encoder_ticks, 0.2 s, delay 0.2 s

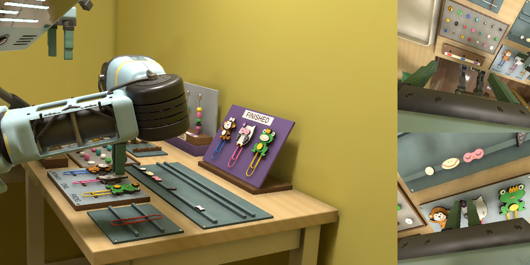R joints 142 33 -91 114 -76 91 -89, 456 -107 24, 1 0 -100, -17 -99 0, 14. L joints 168 38 -84 96 128 -115 68, 425 193 264, 0 0 -100, 0 -100 0, 110. Torso joints 235. Base. Camera -38 -1115 346, 57 80 -20, 82 -57 5
3668,2420,1014,3348,1183,3085,1040,14,3959,2484,1093,3140,3506,738,2826,110,235,0,0,2048

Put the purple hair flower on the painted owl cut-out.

3665,2420,1013,3344,1182,3085,1041,10,3959,2484,1093,3140,3506,738,2826,110,235,0,0,2048
